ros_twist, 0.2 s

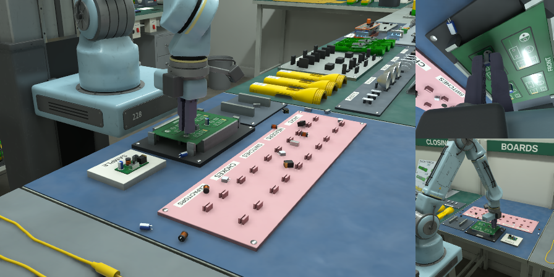R 416 -172 43, 0 -4 -100, -95 30 -1, 6. Base. Camera 839 -766 319, -50 78 -38, 84 54 0

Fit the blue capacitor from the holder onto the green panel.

twist: {linear: {x: -0.002, y: 0.000, z: -0.006}, angular: {x: 0.00, y: 0.00, z: 0.00}}
gripper: {position: 0.000}
cmd_vel: {linear: {x: 0.000, y: 0.000}, angular: {z: 0.00}}
